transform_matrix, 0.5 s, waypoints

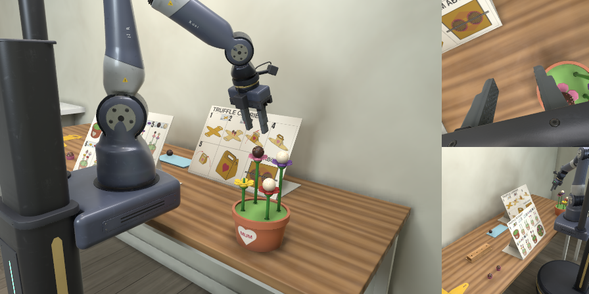R 354 -197 283, 37 -5 -93, -13 -99 0, 46. Base. Camera -422 -689 475, 75 60 -27, 63 -78 2
matrix: 0.920 -0.134 0.368 0.354 -0.125 -0.991 -0.048 -0.197 0.371 -0.002 -0.928 0.283; gripper: 0.046
base: 0.000 0.000 0.000

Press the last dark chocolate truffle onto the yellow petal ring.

matrix: 0.909 0.184 0.374 0.446 0.168 -0.983 0.076 -0.027 0.381 -0.007 -0.924 0.252
